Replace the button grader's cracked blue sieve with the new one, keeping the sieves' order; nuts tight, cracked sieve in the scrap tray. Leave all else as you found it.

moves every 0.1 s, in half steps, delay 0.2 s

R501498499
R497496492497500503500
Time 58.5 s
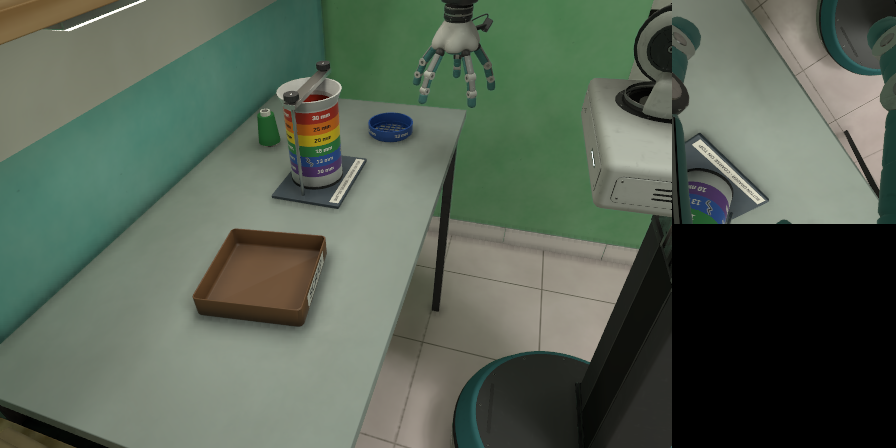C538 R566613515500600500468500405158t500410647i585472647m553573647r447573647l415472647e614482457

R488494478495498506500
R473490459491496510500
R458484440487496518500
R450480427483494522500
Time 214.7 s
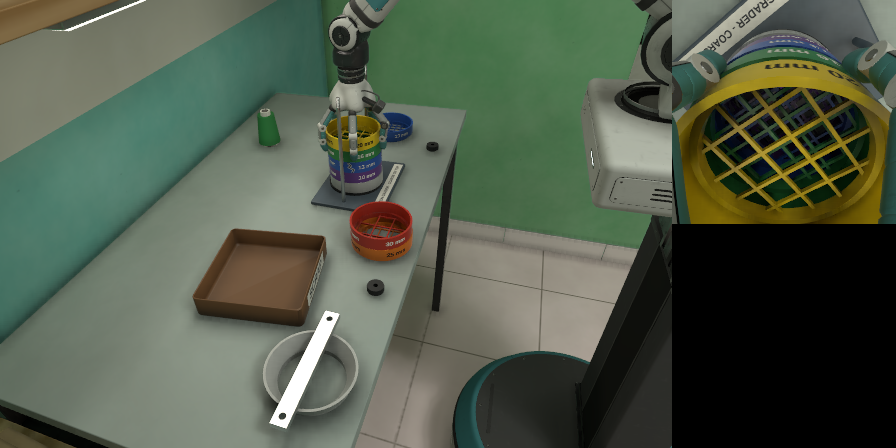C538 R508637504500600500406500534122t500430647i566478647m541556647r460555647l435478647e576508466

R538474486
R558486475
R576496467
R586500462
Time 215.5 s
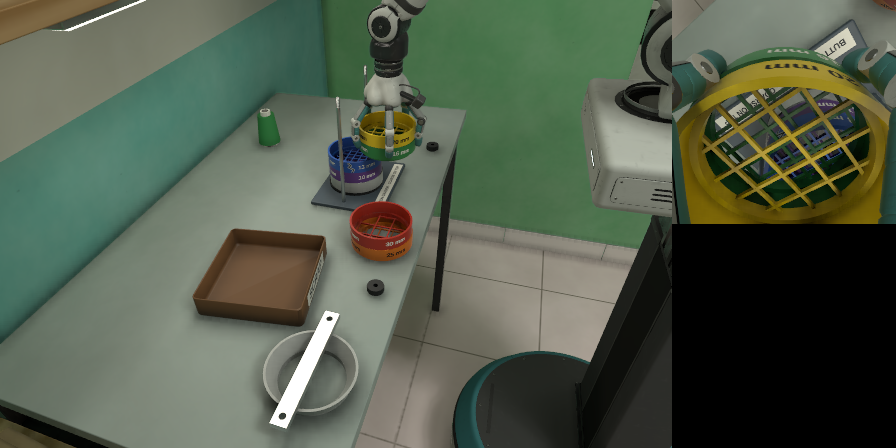C538 R529632493499600500406499535122t500430647i566478647m541556647r460555647l435478647e589494459

R487502420
R475502409
R469506404
R467508402
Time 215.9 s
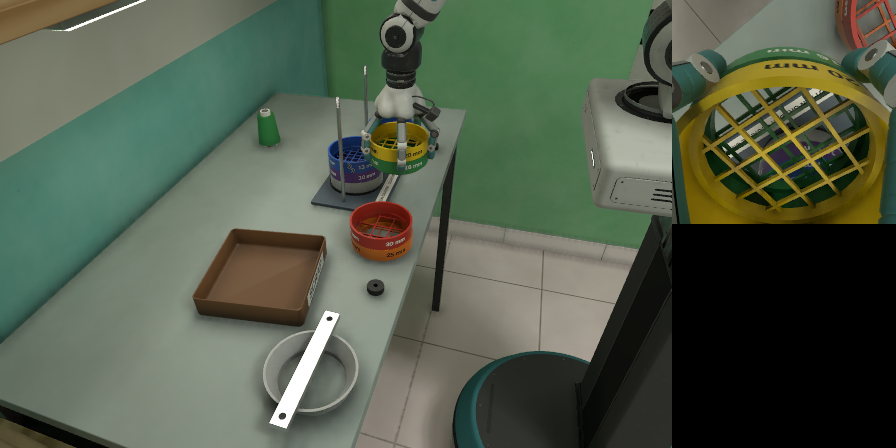C538 R531633479500600500406500535122t500430647i566478647m541556647r460555647l435478647e590491453

R468512405
R469512409
R469512415
R466510434
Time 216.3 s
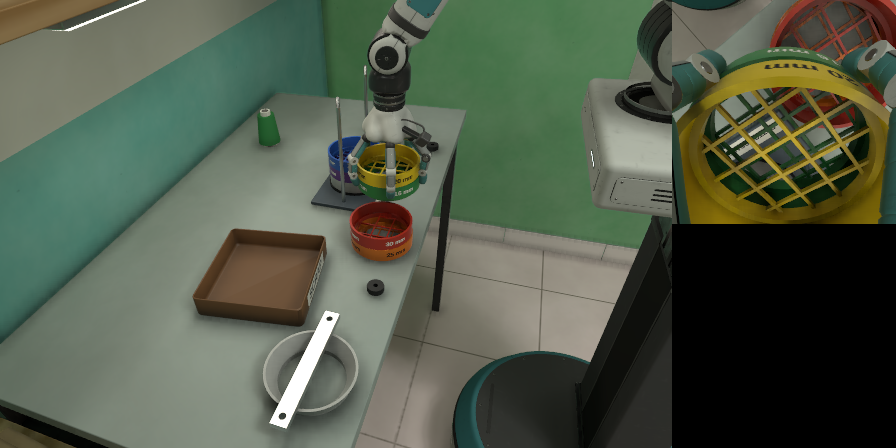C538 R523636455500600501406500535122t500430647i566478647m541556647r460555647l435478647e584493442

R464510459
R453508492
R441510520
R429512538t500526498i456512493m476464493l543513492
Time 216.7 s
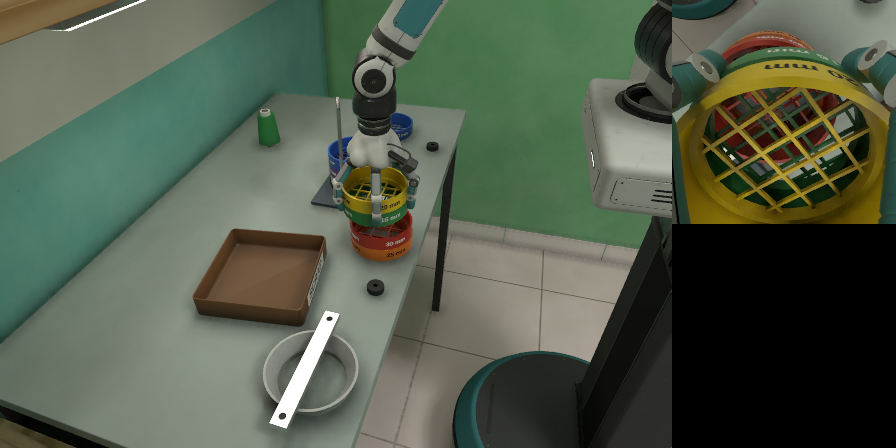C538 R514638443500600501406500535122t500430647i566478647m541555647r460555647l435478647e578498438

R420512552
R416512556
R416514556
R417520555
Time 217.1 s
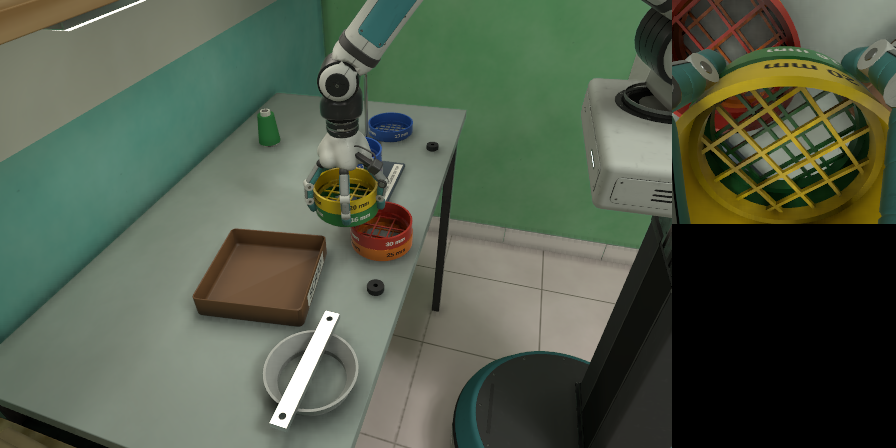C538 R500641450500600500406500535121t500430647i566477646m541555647r460554647l436478647e570505441

R420526554
R420530554
R422532553
R426532549
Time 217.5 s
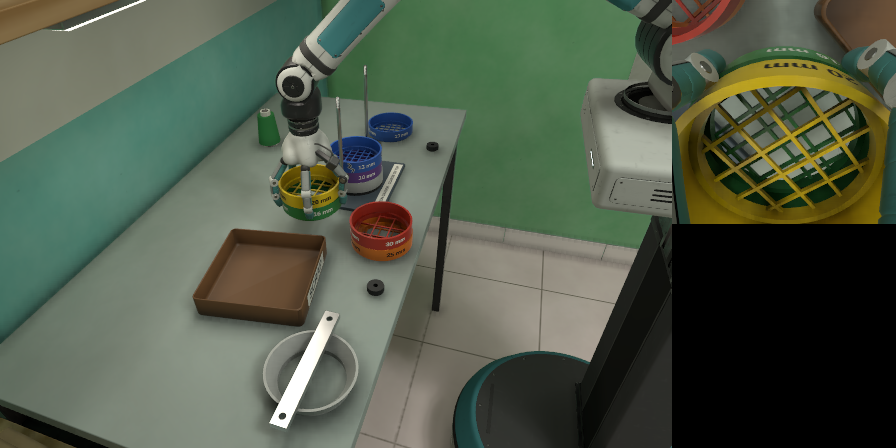C538 R481646462500600500406500534121t500430647i566477646m541555647r460554647l436478647e560520447

R434532542
R453536533
R473538521
R486532509
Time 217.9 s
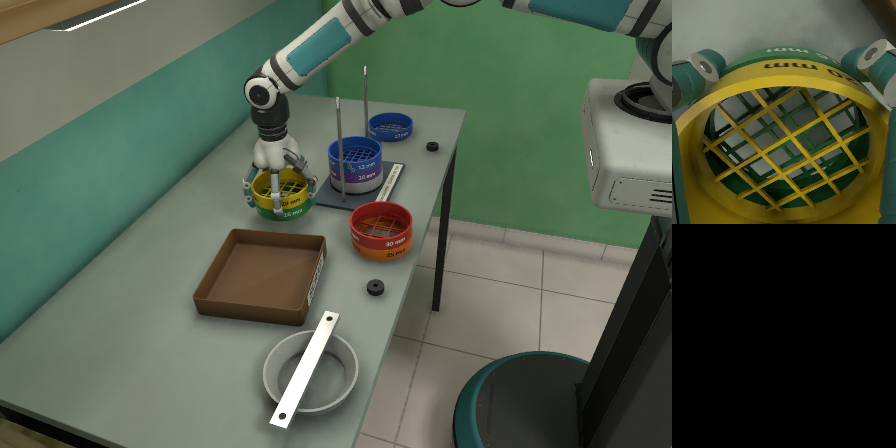C538 R463655474501600500406501534121t500430647i566477646m541555647r460554647l436478647e551546453

R497522503
R501512501
R501504501
hold
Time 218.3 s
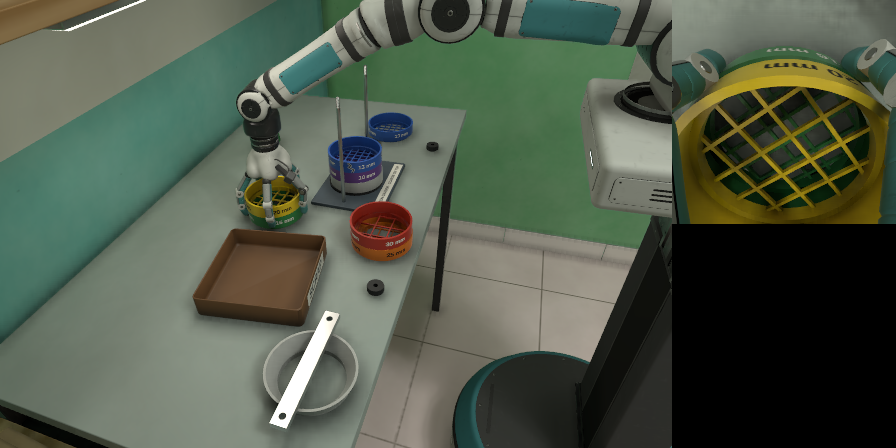C538 R460661475500600500406500534121t500430647i566477646m541555647r460554647l436478647e550553454

hold
R503502500
R503506500
hold
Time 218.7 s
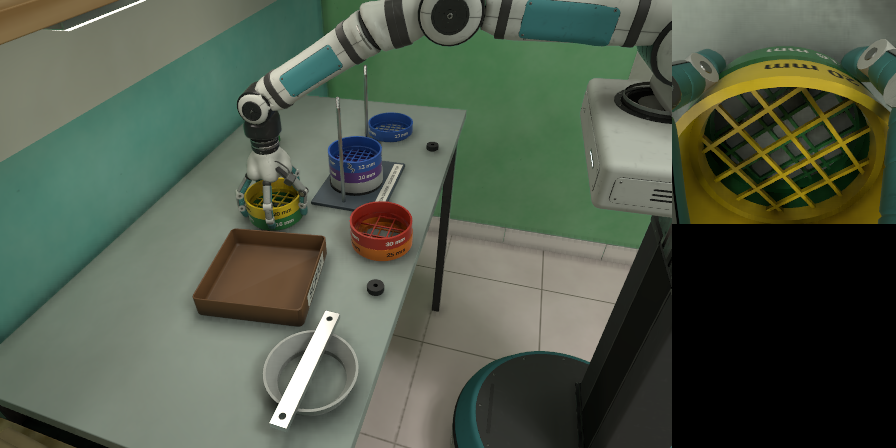C538 R460662475500600500406500534121t500430647i566477646m541555647r460554647l436478647e549554454

hold
R501498501
hold
hold
R504498501
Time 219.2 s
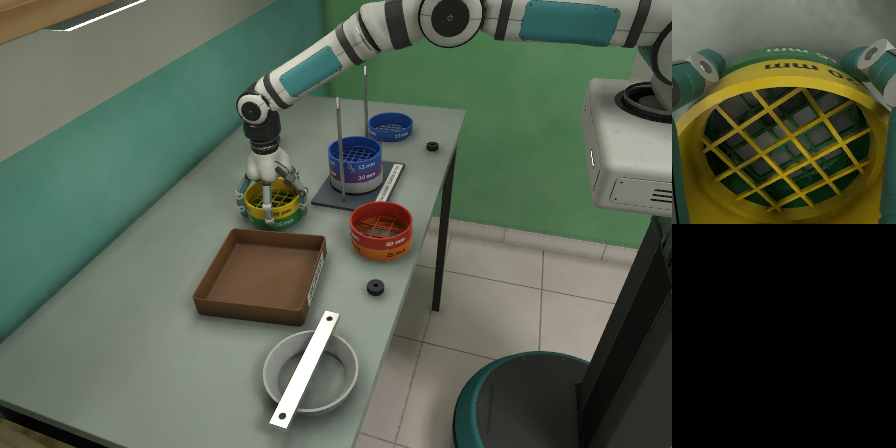C538 R460662475500600500406500534121t500430647i566477646m541555647r460554647l436478647e549555454

R504496501
Ri455512493r524466493l543512492
hold
hold
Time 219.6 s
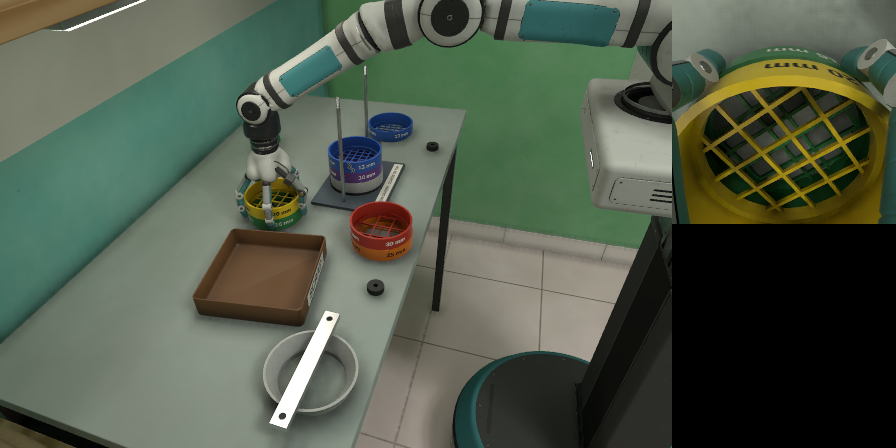C538 R460662475500600500406500534121t500430647i566477646m541555647r460554647l436478647e549554454

hold
R503498500t500513500i477506499m488482499r513483499l523506499
Rt500501500i500500501m500500501r500500501l500500501
Rt500499500i501500500m500501500r500501500l499500500
hold
Rm500500499r500500499
Rt500499500i500499500m501500500r499500500l499500500
Rt500495500i504498500m503503500r497504500l496499500
Rt500492499i508498500m505507500r495508500l491498500
Rt500491500i510498500m505509500r494509500l490498500
